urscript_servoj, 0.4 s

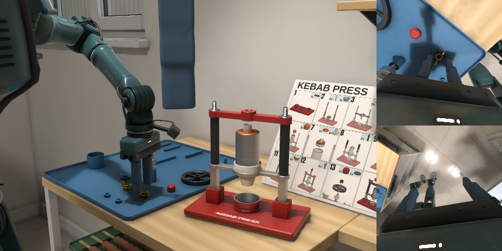R joints -19 122 32 112 -58 87 -144, 377 -325 383, 0 0 -100, 0 -100 0, 110. L joints 67 79 -105 126 -118 63 26, 286 325 45, 0 0 -100, -47 -88 1, 34. Torso joints 479. Base. Camera 376 -652 425, 3 97 -24, 100 -3 -2
servoj([-0.3330, 2.1345, 0.5670, 1.9498, -1.0170, 1.5261, -2.5216]) # right
rq_move(0) # right
servoj([1.1630, 1.3761, -1.8368, 2.1938, -2.0584, 1.0974, 0.4581]) # left
rq_move(177) # left
set_torso([0.479])
set_base([0.000, 0.000, 0.0000])

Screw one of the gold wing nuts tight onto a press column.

servoj([1.1132, 1.3331, -1.8544, 2.1386, -2.1047, 1.0442, 0.4788]) # left
set_base([0.000, 0.000, -0.0001])
